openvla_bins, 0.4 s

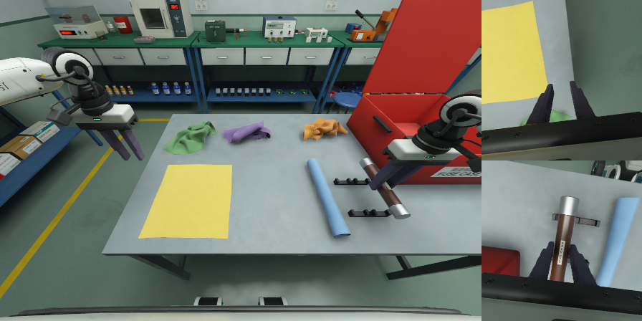R 432 75 493, 0 67 74, -100 0 0, 34. L -345 -16 516, 0 67 74, -100 0 0, 36. Base. Head 0 48. Camera 1299, 0 -67 -74

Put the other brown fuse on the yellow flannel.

68 124 124 128 128 128 41 128 128 128 128 128 128 71 128 128 128 128 128
